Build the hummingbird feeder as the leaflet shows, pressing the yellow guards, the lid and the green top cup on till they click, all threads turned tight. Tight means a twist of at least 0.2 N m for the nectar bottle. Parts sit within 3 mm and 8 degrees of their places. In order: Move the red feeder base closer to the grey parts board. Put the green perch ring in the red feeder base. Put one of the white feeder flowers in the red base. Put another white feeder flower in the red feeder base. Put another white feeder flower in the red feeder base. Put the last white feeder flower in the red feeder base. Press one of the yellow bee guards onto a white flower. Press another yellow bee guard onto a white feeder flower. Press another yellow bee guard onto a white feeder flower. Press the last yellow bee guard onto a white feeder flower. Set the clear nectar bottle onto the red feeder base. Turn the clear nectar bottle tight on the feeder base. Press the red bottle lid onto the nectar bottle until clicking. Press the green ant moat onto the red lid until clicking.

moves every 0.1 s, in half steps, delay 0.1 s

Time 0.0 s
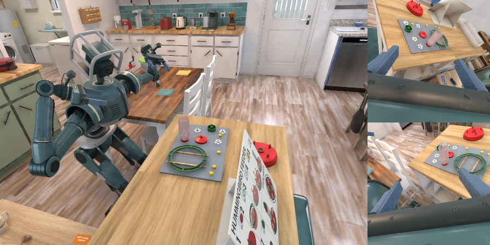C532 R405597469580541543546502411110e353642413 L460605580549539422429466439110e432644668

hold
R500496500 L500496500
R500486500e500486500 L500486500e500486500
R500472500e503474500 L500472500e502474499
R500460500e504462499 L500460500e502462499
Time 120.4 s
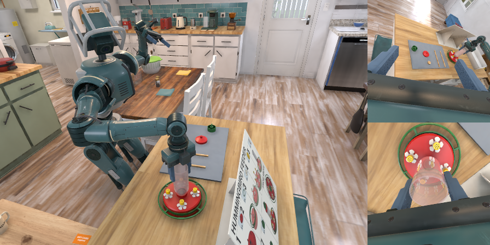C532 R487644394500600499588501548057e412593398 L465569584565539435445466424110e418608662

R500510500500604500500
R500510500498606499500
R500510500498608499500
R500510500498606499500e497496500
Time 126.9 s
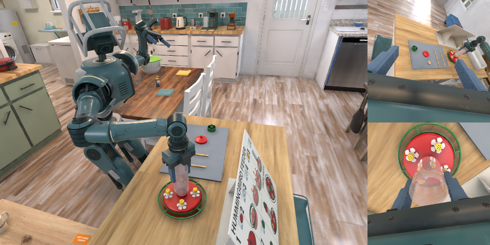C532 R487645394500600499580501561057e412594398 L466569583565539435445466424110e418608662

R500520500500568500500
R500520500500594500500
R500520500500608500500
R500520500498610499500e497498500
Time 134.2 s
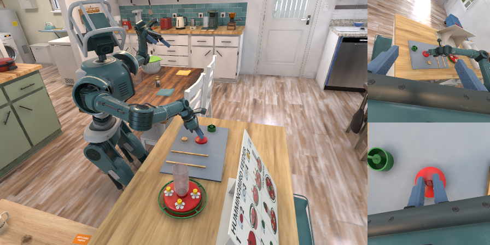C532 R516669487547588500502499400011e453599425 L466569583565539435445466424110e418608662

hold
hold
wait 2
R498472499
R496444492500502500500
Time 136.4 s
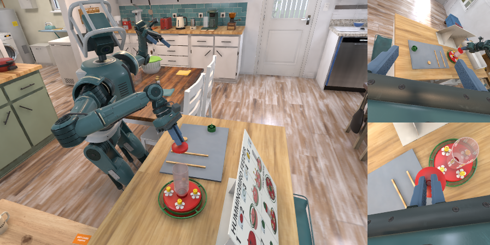C532 R487624413540588474446500416010e399593396 L466569583565539435445466424110e418608662

R467490415499520502500
R476500436499514502500
R487502465
hold
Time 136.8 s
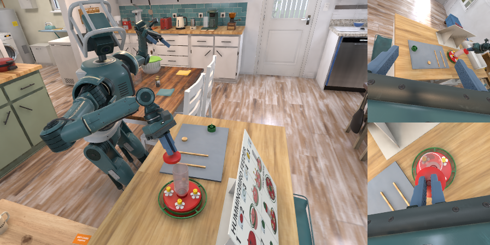C532 R481623399537588470437499422010e392596395 L466569583565539435445466424110e418608662

R500500500498502499500
hold
R500500500500500500500
hold
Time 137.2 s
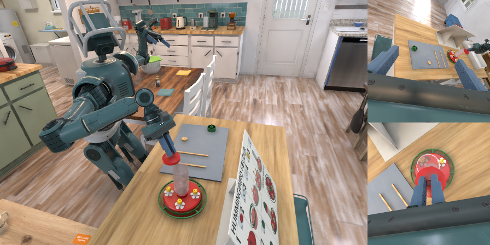C532 R481623399537588469437499422010e391596395 L466569583565539435445466424110e418608662

hold
R518502486
R535506474
R539512472
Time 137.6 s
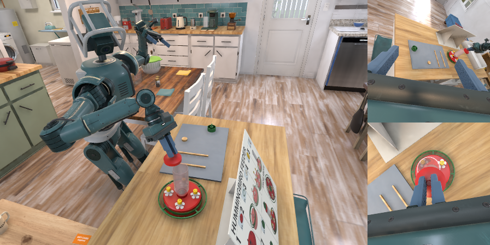C532 R484624396536588469437499422010e394595395 L466569583566539435445466424110e418608662

R533514477
R518518486
R506522495
R500524500
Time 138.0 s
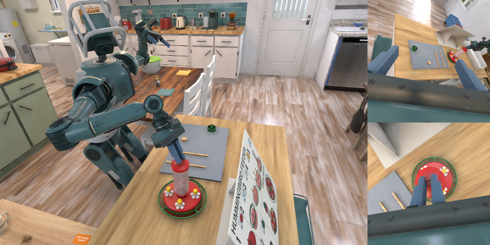C532 R489628393537588469437499422010e397595395 L466569583565539435445466424110e418608662

R499524502
R499520502
R500516500
R500520500
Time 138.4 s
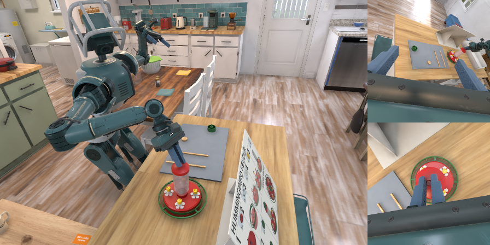C532 R489630393537587469437499422010e396595395 L465569584566539435445466424110e418608662

R500524500
hold
hold
R500518500
R500512500
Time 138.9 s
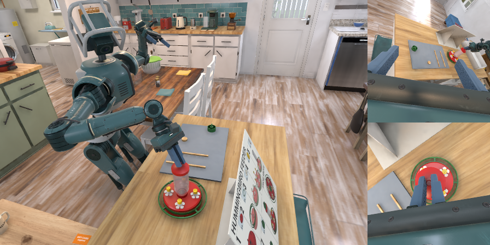C532 R489631393538587468437499422010e395595395 L465569584566539435445466424110e418608662

R500508500
R500502500
hold
hold
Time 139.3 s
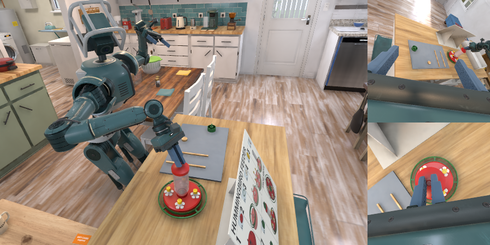C532 R489631393537587469437499422010e396595395 L466569583565539435445466424110e418608662

hold
R502502501502500501515
hold
hold
hold
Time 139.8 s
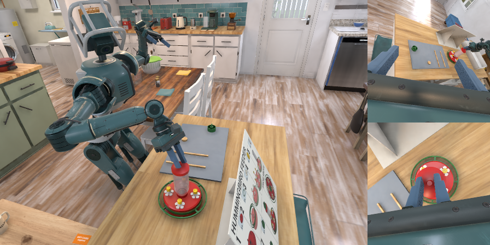C532 R489631393537588469437499422025e396595395 L466569583565539435445466424110e418608662

hold
hold
R500484500
R500458500e503488502
R507446518500498500540e516480502
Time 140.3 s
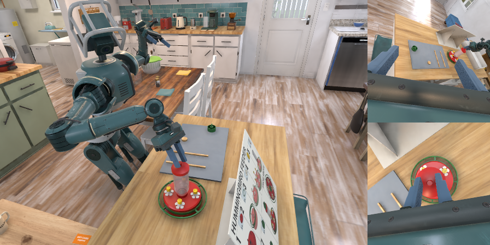C532 R489627393537588469437499422025e396594395 L466569583565539435445466424110e418608662

R518456552500492500500e534476505
R528478582500488500500
R534496597500486500500
R538508602500486500500
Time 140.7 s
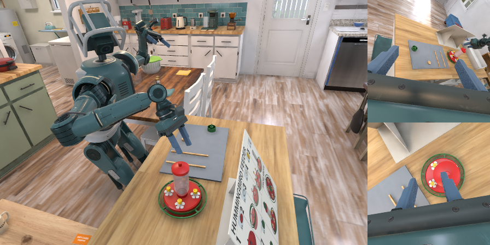C532 R494621408539588472443499418055e405590397 L466569583565539435445466424110e418608662

R538510605500484500500
R537510604500484500500
R537512604500484500500e565478524
R537512604500484500500e568478529
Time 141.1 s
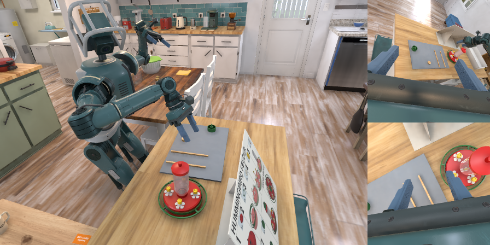C532 R503623430542588476453499412065e418586401 L466569583566539435445466424110e418608662

R536512601500486500500e567478534
R536520601502486501500
R535526600502484501500
R534534597501484498500
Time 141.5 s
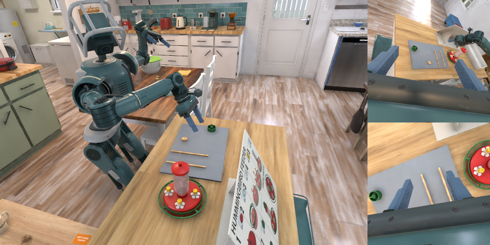C532 R511627452543588481463499407065e433582409 L466569583566539435445466424110e418608662

R534542594501484498500
R532550593500484500500
R532552590500484500500
R532554590501484498500e556514555
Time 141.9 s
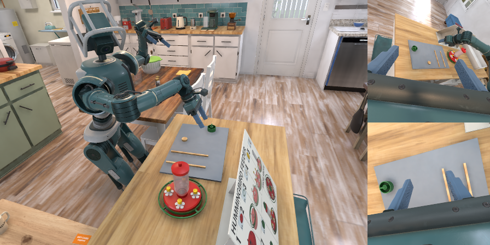C532 R518637472546588486474498404065e447585420 L466569583566539435445466424110e418608662

R532552587501484498500
R532554590500484500500
R532556590500486500500
R532554590501486498500
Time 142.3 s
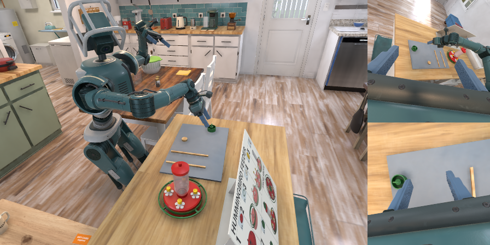C532 R525649491547588491484498401065e458590433 L466569583566539435445466424110e418608662

R532552590501484498500
R530550586500484500500
R527546576500486500500e526524568
R520532556501490498500
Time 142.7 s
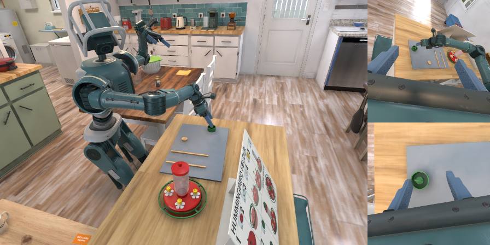C532 R531660509547588496495498400065e466596449 L466569583566539435445466424110e418608662

R511514526
hold
hold
hold
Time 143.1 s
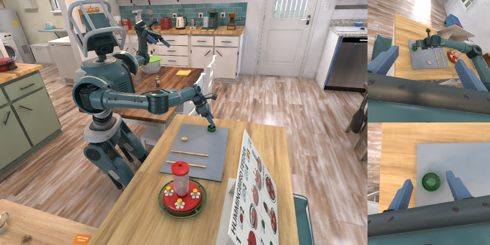C532 R533662512548588498497499400065e466597451 L466569583565539435445466424110e418608662

R498514499
R498528499500500497500
R498534499
R497532500
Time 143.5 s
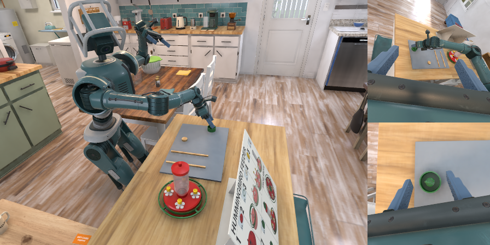C532 R532666512549587498497499400065e466600451 L466569583565539435445466424110e418608662

R500528500
R500526500
R500516500
hold
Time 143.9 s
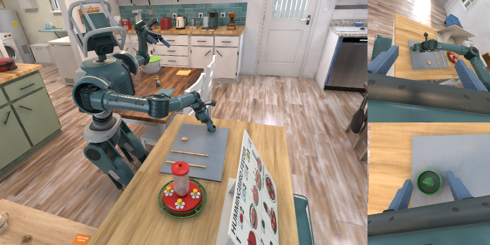C532 R532671512549587497497499400065e466603452 L466569583565539435445466424110e418608662

hold
R500500500500500500460
R500500500500500500460
R500500500500500500460
R500500500500500500460
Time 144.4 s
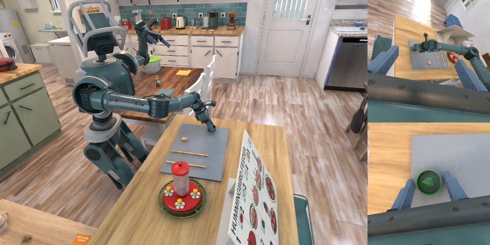C532 R532671512549587497497499400048e466603452 L466569583565539435445466424110e418608662

R500500500500500500490
R500500500500500500490
R500500500500500500490
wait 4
R498470499
R494444491500502500500
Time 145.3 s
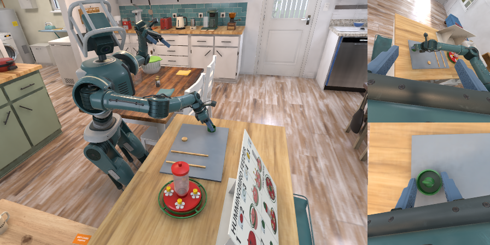C532 R532671512549587497497499400046e466602452 L466569583565539435445466424110e418608662

R482436458498506499500
R466448426500510500500e475462431
R458456407500514500500e463462416
R455462400500514500500
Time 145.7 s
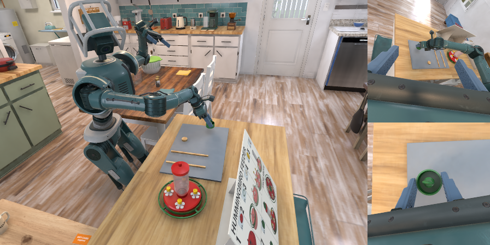C532 R527658501550587495492499400046e461593439 L466569583565539435445466424110e418609662

R454466402499514502500
R454462402499514502500
R454464402500514500500
R455464400500514500500
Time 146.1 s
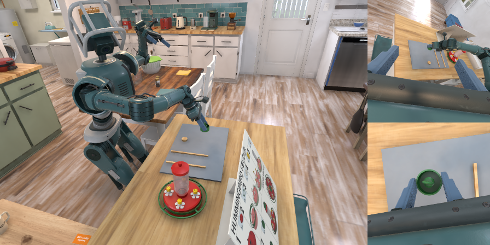C532 R517651481549587490482499402046e449590421 L466569583565539435445466424110e418608662

R455464400499514502500e427482431
R456466403499514502500e427482441
R456464403500516500500
R456464403500516500500
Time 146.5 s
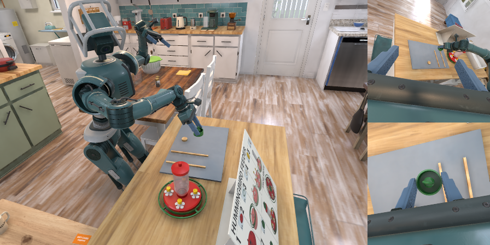C532 R508643460548587485472499404046e433587408 L466569583565539435445466424110e418609662

R455464400500514500500
R456464403499514502500
R456464403497514500500
R456464403498514499500
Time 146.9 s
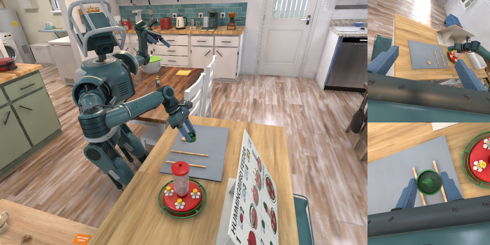C532 R498635439546587480462499407046e414589399 L466569583565539435445466424110e418608662

R456464403500514500500
R456464403500514500500
R457462402497514500500
R457464404499514502500
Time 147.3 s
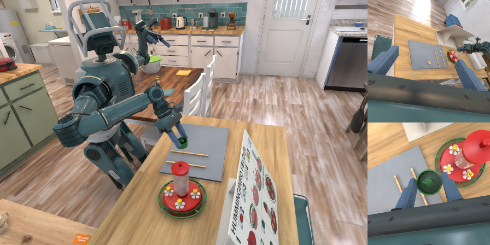C532 R488627418544586476453499412046e397593395 L466569583565539435445466424110e418608662

R458466407500514500500
R462468415498512499500
R476480449
R492494481500504500500
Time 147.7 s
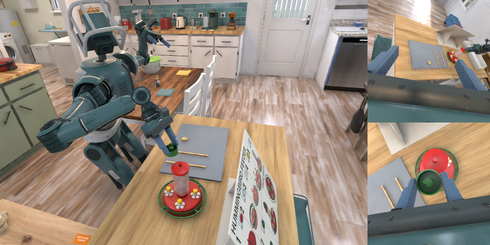C532 R479620400542586472445499416046e387597395 L466569583565539435445466424110e418608662

hold
R502500501
hold
hold
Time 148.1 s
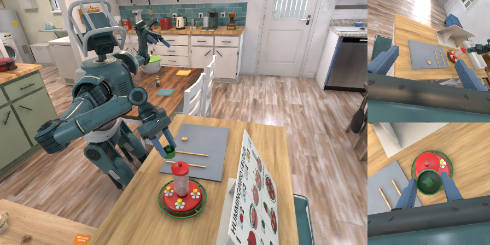C532 R479620399542586471445499417046e387597395 L466569583565539435445466424110e418608662

R519502492
R537506481
R545508474
R541508476
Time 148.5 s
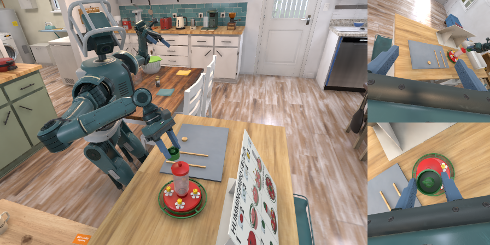C532 R485621396541587472445499417046e392595395 L466569583565539435445466424110e418608662

R527512485
R512520494
R504522498
R500522500
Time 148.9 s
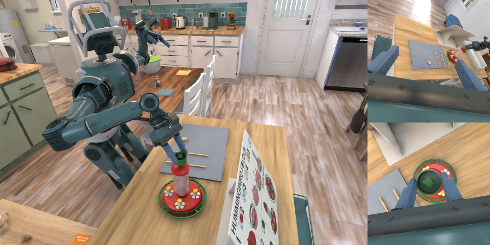C532 R489625394542586471445499417046e394595395 L466569583565539435445466424110e418608662

R498522499
R498524499
R500530500
R503524500
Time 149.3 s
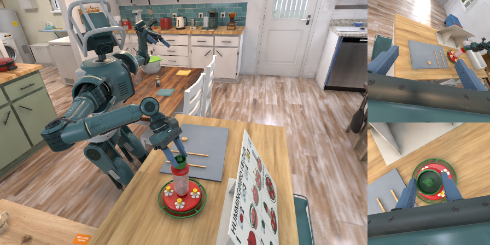C532 R489628394542586471445499417046e393595395 L466569583565539435445466424110e418609662

R499520502
R500524500
R500526500
R500524500
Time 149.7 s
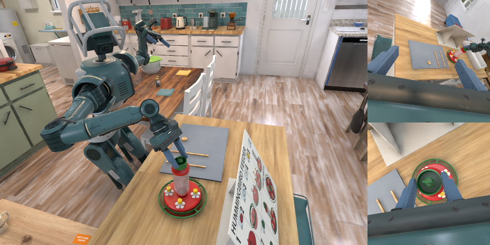C532 R489629394543585470444499417046e393596395 L465569584566539435445466424110e418609662

R500518500
R500512500
R500506500
R500502500
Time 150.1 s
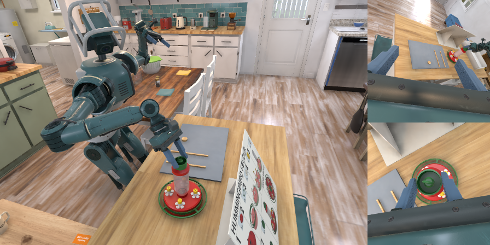C532 R489629394543586471444499417046e393596395 L465569584565539435445466424110e418609662

R500500500
hold
hold
R499500502500498503515
hold
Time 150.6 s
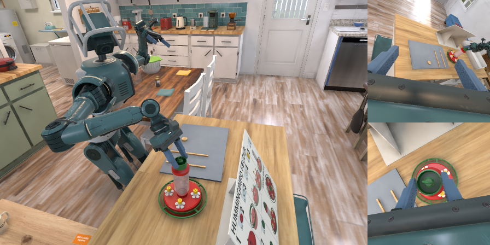C532 R489629394542586471445499417046e393595395 L466569583565539435445466424110e418608662

R500500500500500500500
R500500500500500500500
hold
hold
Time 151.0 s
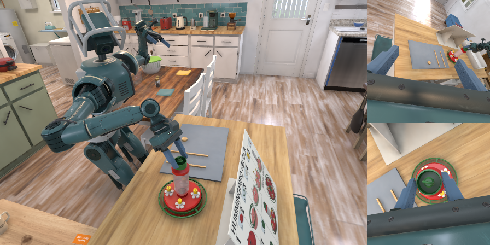C532 R489629394542586471445499417058e393595395 L466569583565539435445466424110e418608662

hold
hold
R499486502
R495460504
